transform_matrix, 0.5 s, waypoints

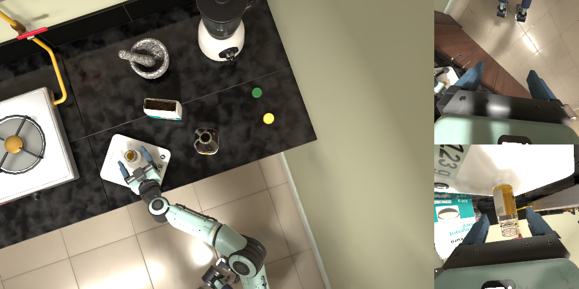R 609 -388 83, 82 -33 -47, 38 93 0, 79. L 297 -12 291, 0 0 -100, 0 100 0, 94. Camera 342 -505 1456, 4 -6 -100, -82 -57 0
right matrix: -0.439 0.375 0.816 0.609 0.179 0.927 -0.330 -0.388 -0.881 0.001 -0.474 0.083; gripper: 0.079
left matrix: -1.000 0.000 0.001 0.297 0.000 1.000 0.000 -0.012 -0.001 0.000 -1.000 0.291; gripper: 0.094

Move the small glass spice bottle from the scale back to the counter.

right matrix: -0.436 0.375 0.818 0.631 0.173 0.927 -0.332 -0.397 -0.883 -0.003 -0.469 0.073; gripper: 0.070
